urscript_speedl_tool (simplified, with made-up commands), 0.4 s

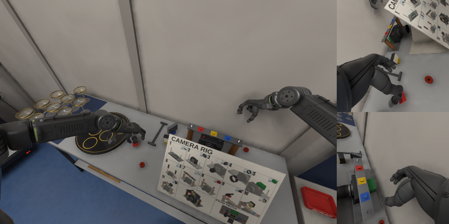R 354 455 440, -17 98 -9, -27 4 96, 45, tips 12 10 105, 20 68 105, 5 69 105, -9 33 56, -19 34 49. L -158 563 384, -1 100 0, -91 -1 -42, 46, tips 13 -10 105, 20 -69 106, 5 -69 105, -8 -34 55, -18 -33 50. Base. Camera 1528, 0 70 72, 100 0 0

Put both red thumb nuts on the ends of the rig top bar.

right: speedl(in_tool([-0.019, 0.002, 0.094, 0.00, 0.00, 0.00]), a=5)
right: rq_move(111)
right: set_thumb([0.000, 0.000, 0.000])
right: set_index([0.000, 0.000, 0.000])
right: set_middle([0.000, 0.000, 0.000])
right: set_ring([0.000, 0.000, 0.000])
right: set_little([0.000, 0.000, 0.000])
left: speedl(in_tool([0.001, 0.001, 0.096, 0.00, 0.00, 0.00]), a=5)
left: rq_move(110)
left: set_thumb([0.000, 0.000, 0.000])
left: set_index([0.000, 0.000, 0.000])
left: set_middle([0.000, 0.000, 0.000])
left: set_ring([0.000, 0.000, 0.000])
left: set_little([0.000, 0.000, 0.000])
set_base([0.000, 0.000, 0.000])
